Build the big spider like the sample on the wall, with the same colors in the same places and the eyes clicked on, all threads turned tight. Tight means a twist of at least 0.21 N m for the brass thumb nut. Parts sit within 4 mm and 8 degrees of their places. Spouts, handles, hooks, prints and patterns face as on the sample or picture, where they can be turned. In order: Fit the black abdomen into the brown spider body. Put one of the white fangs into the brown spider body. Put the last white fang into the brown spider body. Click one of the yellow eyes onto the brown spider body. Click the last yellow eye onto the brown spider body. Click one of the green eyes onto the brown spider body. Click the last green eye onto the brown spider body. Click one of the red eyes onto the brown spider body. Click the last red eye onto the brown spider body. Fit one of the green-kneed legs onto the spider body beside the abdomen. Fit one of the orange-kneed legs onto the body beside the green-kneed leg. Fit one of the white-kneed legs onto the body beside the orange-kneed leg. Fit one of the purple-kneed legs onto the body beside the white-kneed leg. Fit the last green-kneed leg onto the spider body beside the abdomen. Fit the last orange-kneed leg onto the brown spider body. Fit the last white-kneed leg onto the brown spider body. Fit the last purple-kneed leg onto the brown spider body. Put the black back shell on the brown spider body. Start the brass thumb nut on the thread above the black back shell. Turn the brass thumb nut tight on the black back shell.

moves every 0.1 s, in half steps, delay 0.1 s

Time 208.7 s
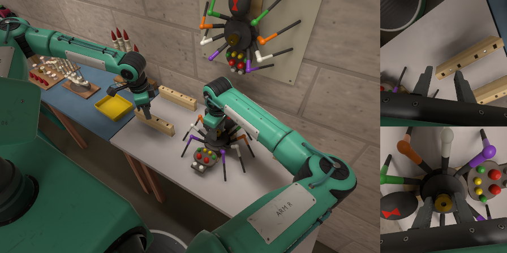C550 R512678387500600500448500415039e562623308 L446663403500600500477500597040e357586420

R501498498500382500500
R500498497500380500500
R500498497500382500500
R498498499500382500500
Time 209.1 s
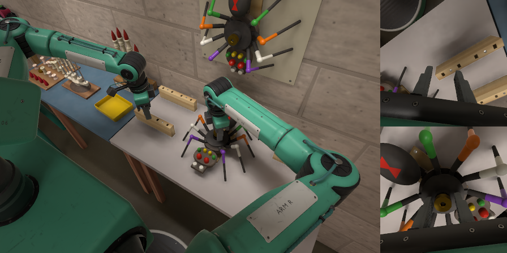C550 R512679387500600500532500405039e563621308 L446663403500600500477500597040e357586420

R500498497500382500500
R500498497500380500500
R501498498500380500500
R501498498500382500500
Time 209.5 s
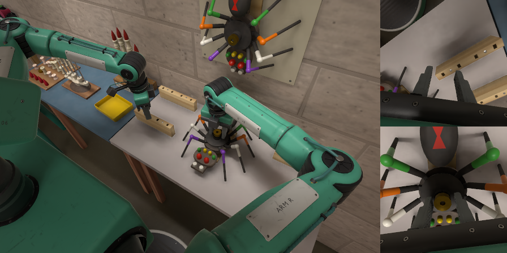C550 R512678387500600500593500464039e563618309 L446663403500600500477500597040e357586420

R500498497500382500500
R500498497500412500500
R500498497500458500500
hold
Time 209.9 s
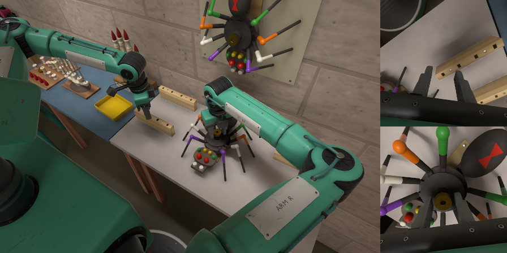C550 R512678387499600500594501534039e563616309 L446663403500600500477500597040e357586420

hold
R500498497501502498461
hold
R498498499500500500500
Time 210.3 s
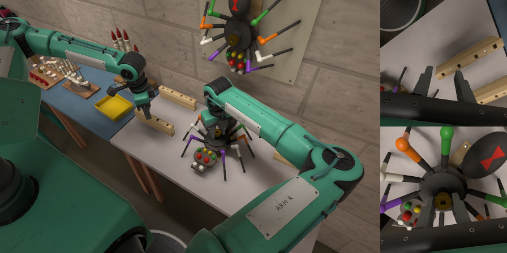C550 R511678386500600500593500536029e563616309 L446663403500600500477500597040e357586420

hold
hold
R501498498500530500500
R501498498500578500500
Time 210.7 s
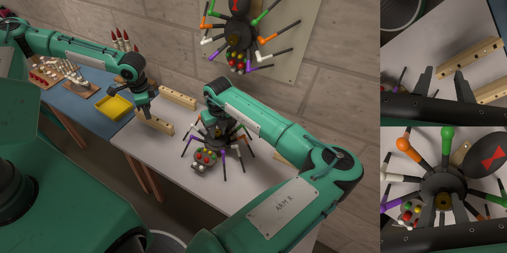C550 R511678386500600499594500534028e563616309 L446663403500600500477500597040e357586420

R501498498500610500500
R503498500502618501500
R503498500502620501500
R503498500500620500500
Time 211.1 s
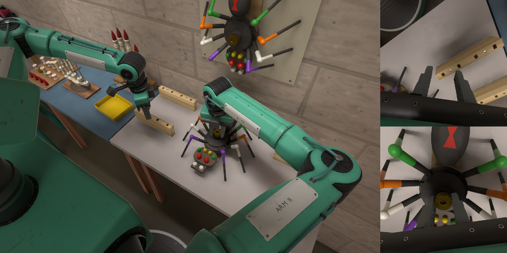C550 R511678387500600500591500458028e563618309 L446663403500600500477500597040e357586420

R503498500500622500500
R504498498502622501500
R504498498501622498500
R504498498500620500500
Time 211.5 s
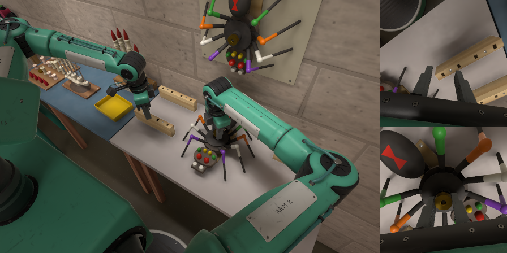C550 R511678387499600500526500403028e563621309 L446663403500600500477500597040e357586420

R505498496500620500500
R505498496500622500500
R503498495501622498500
R502498497501620498500e497510500
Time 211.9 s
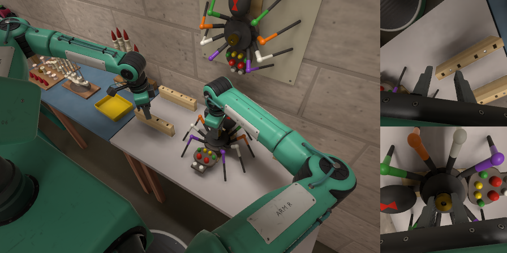C550 R511679387500600500442500419027e562624308 L446663403500600500477500597040e357586420

R502498497500620500500
R502498497500620500500
R502498497501620498500
R502498497500620500500
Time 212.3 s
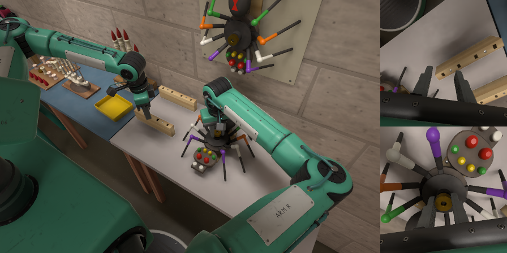C550 R511679387500600500400500492027e562626308 L446663403500600500477500597040e357586420

R502498497500620500500
R502498497501620498500
R502498497500600500500
R502498497500570500500
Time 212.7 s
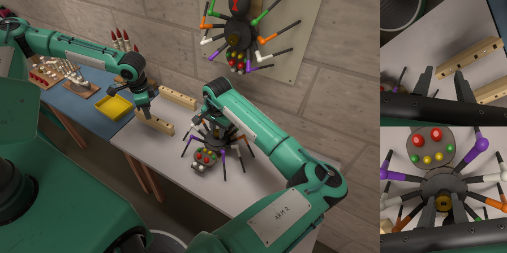C550 R511679387500600500429500570027e560630308 L446663403500600500477500597040e357586420

R502498497500548500500
R502498497500540500500
R503498495500540500500
R503498495500542500500
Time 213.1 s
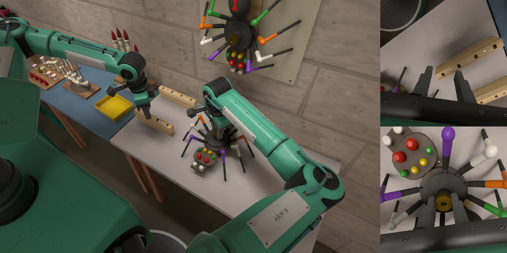C550 R511679387500600500458500591027e560632308 L446663403500600500477500597040e357586420

R503498495500560500500
R503498495500590500500
R503498495500614500500
R503498495500620500500
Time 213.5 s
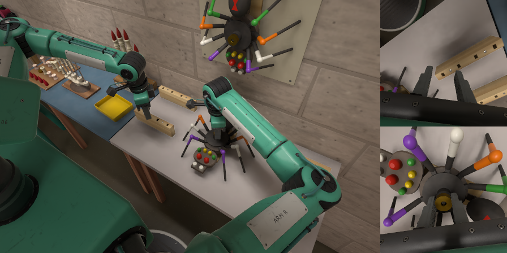C550 R511679387500600499511500599027e559635308 L446663403500600500477500597040e357586420

R503498495500588500500
R503498495500542500500
R503498495500512500500
hold
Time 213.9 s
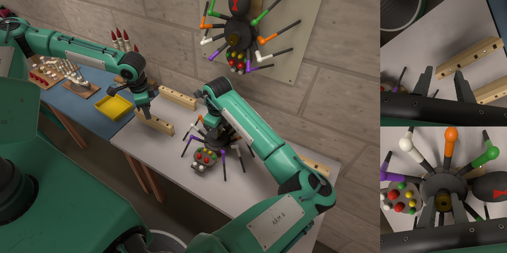C550 R511679387500600499558501581027e558639308 L446663403500600500477500597040e357585420

R500498497
hold
hold
hold
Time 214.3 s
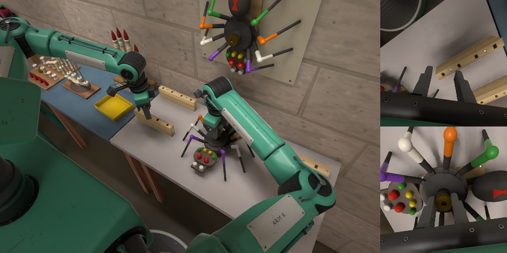C550 R511679387500600499558501581027e557639308 L446663403500600500477500597040e358585420

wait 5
R500498497500500500512
hold
hold
hold
R501498498500486500500
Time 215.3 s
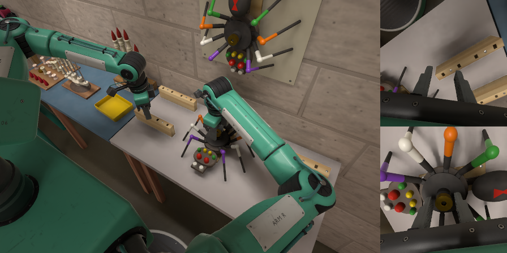C550 R511679387500600499558501581039e557639308 L446663403500600500477500597040e357586420

R502498497500442500500
R502498497501402498500
R502500497501384498500
R502498497500382500500
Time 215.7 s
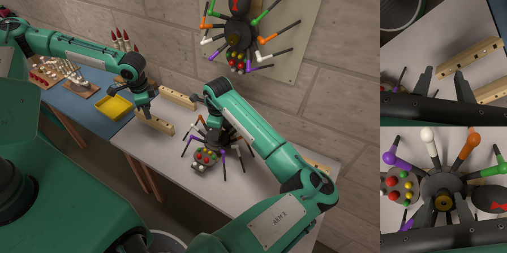C550 R511679387501600499523500597039e558636308 L446663403500600500477500597040e357586420

R500498497500380500500
R500498497500382500500
R500498497500380500500
R500498497500382500500
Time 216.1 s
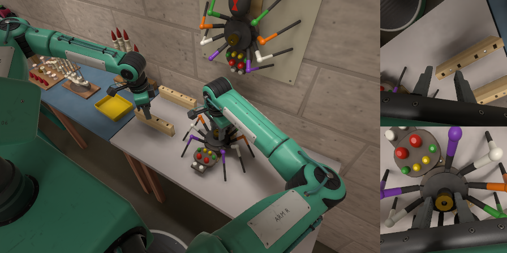C550 R512679387501600500440501580039e560631308 L446663403500600500477500597040e357586420

R500496500500382500500
R500498497500382500500
R500498497500382500500
R500498497500380500500
